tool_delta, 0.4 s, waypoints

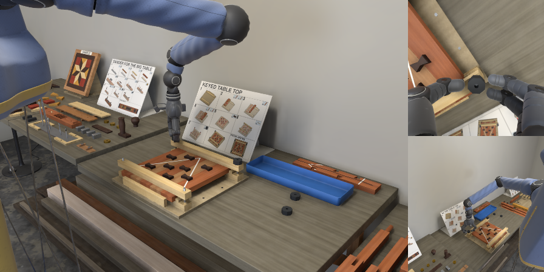R -138 635 1562, 0 100 0, -15 0 99, 43, tips 0 -33 159, 15 32 160, -15 32 160. Base. Camera 724, -1 37 93, 100 2 0

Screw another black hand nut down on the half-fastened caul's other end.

R498499500500500414501t500500500i500501500m500500500 B500500500
